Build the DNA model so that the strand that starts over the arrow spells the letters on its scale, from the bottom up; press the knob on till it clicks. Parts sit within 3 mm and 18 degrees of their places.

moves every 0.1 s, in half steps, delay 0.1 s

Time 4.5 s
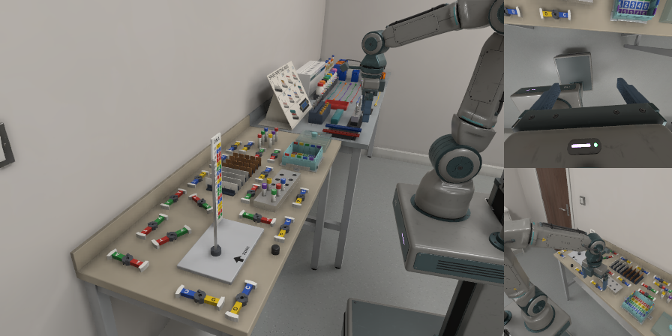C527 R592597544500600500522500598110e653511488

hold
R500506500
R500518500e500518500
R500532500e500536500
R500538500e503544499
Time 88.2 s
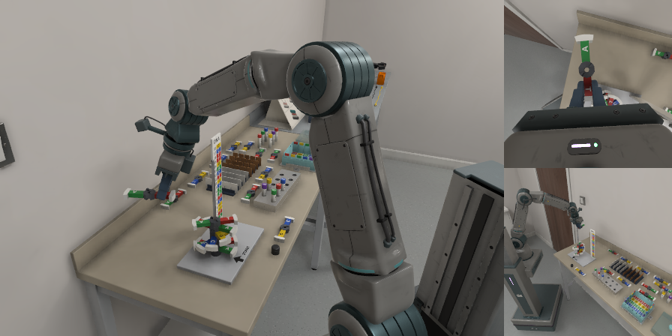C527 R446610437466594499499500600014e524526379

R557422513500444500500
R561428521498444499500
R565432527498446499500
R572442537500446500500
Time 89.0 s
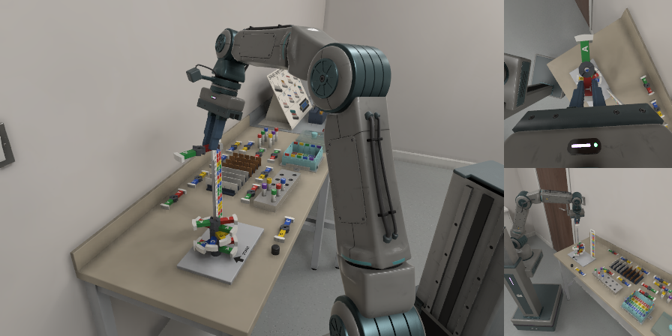C527 R474586451476594475429500570014e532528388

R523522527500486500500
R508516509
hold
hold
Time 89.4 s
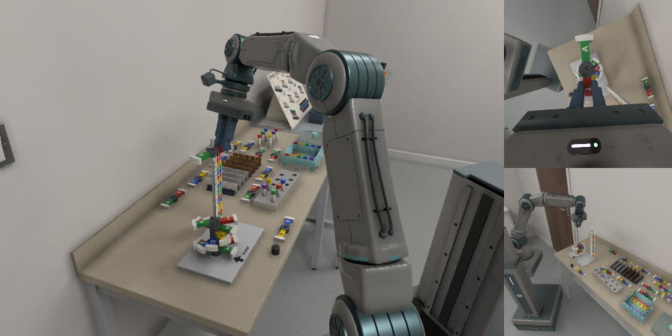C527 R478589456478594472422501563014e533531395

hold
R500508500
R500518500502500501500
R500522500
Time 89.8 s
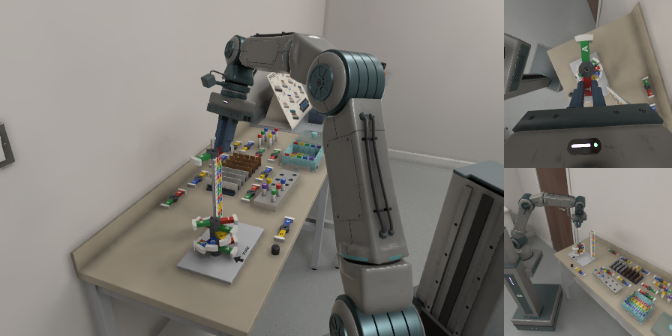C527 R478591456478594473422500563014e533531395

R500526500e507502504
R500548500
R500572500
R500590500
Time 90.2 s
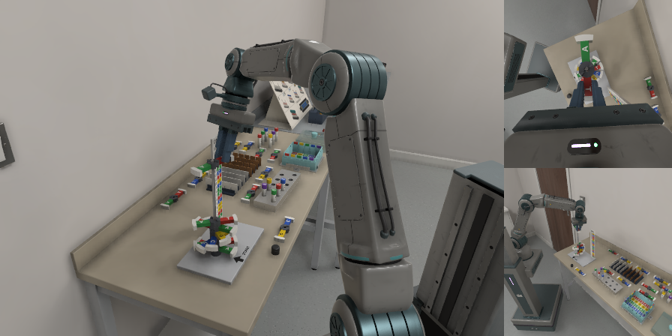C527 R478599456478594473422500563014e534532395

R500600500
R500604500
R500602500
R500594500
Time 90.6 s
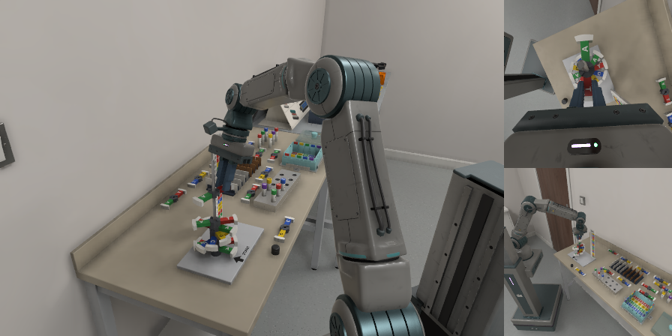C527 R478620455478594473422500563014e533534399

R500580500
R500556500
R500532500
R500514500
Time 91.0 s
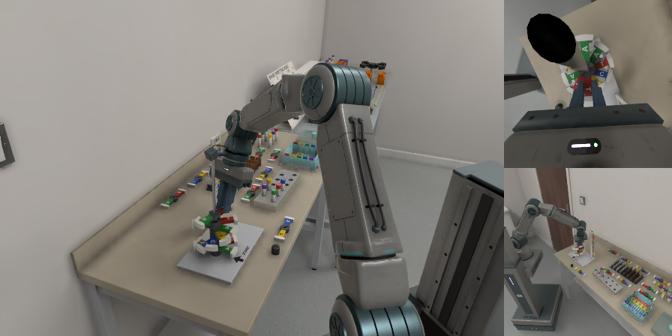C527 R478635455478594473422500563014e532539405

hold
hold
R500498500500500500514
hold
hold
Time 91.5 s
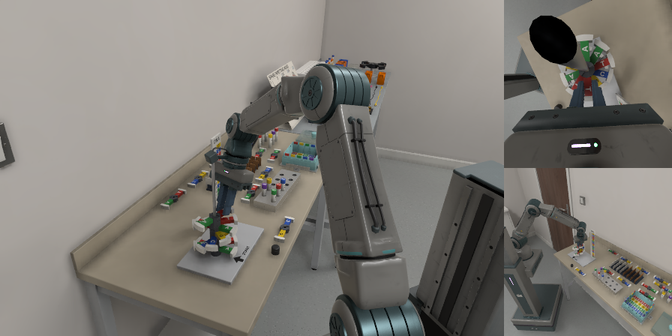C527 R478636455478594473422500563022e532539406

hold
R502498501
R505486504
R508468509500502500500
R509440516500512500500
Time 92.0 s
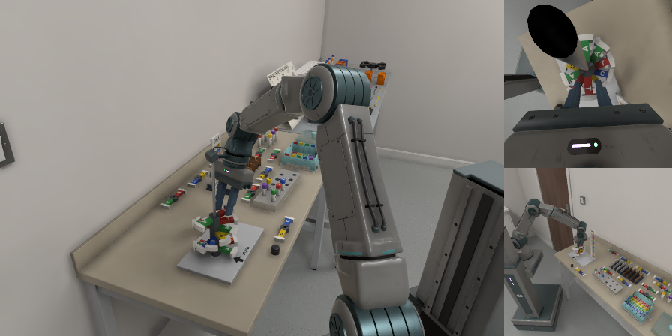C527 R479635456478594473422500563028e532539405

R510416520500526500500
R508404520500542500500
R502404518500552500500
R497410516498556499500
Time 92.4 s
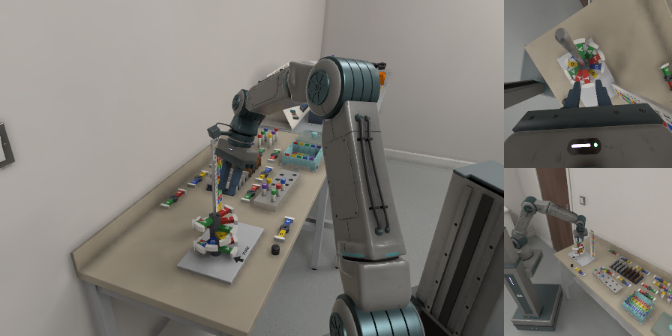C527 R481619460474594478435500576028e534534399

R495412515498556499500
R493416514500556500500
R489414513500556500500
R482414515500556500500
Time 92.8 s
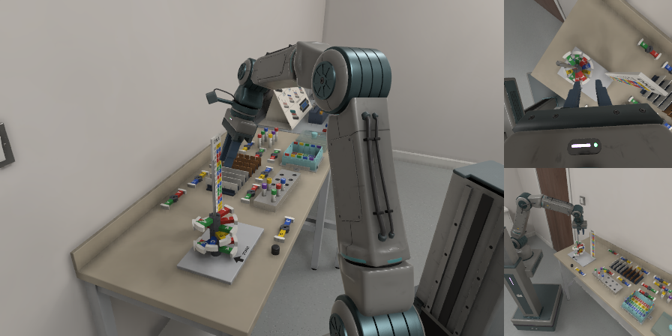C527 R480600463467594490471500596028e534529390

R478416516500554500500
R470428519500550500500
R465444522500542500500e487506506
R466472526500528500500e487512519
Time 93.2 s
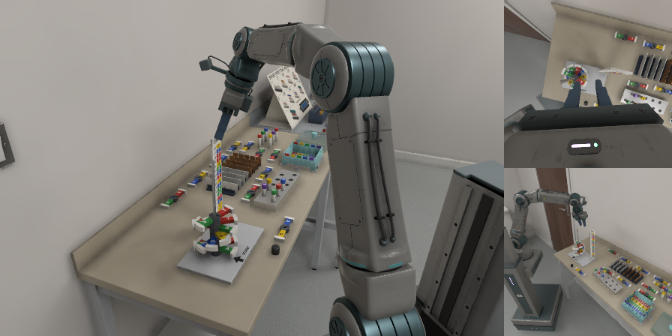C527 R475583467466594503510500600028e532527385

R474494527500516500500
R484502516
hold
R500500500
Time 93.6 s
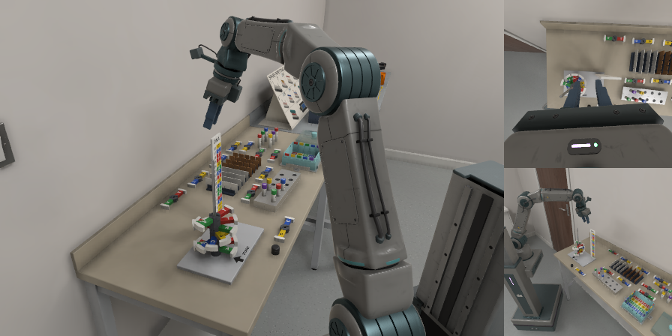C527 R470580471467594507524501597028e529529389

hold
hold
hold
B500500503
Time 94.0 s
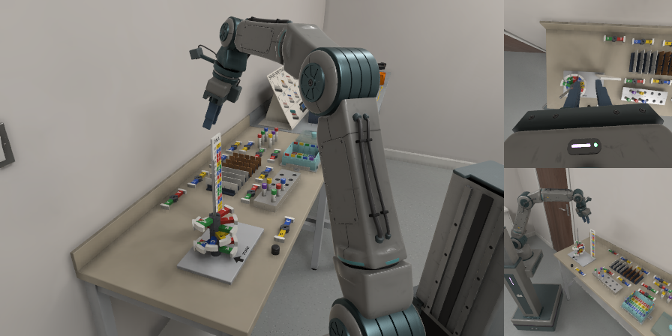C527 R469580472467594507523500597028e529529389

B500500510
B500500521
B500500534
R499500497 B500500545
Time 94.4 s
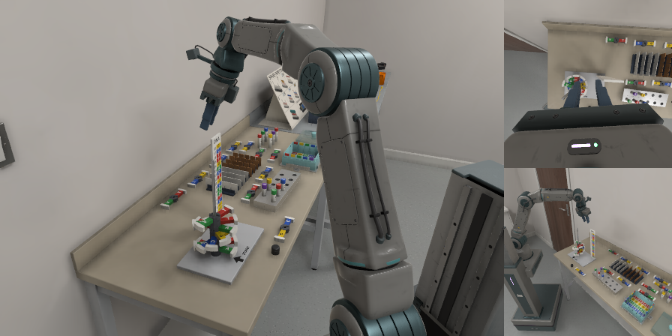C527 R467580469467594507521501598028e528529389

B500500553
R499500497 B501500561
B501500568
R498500499 B501500574
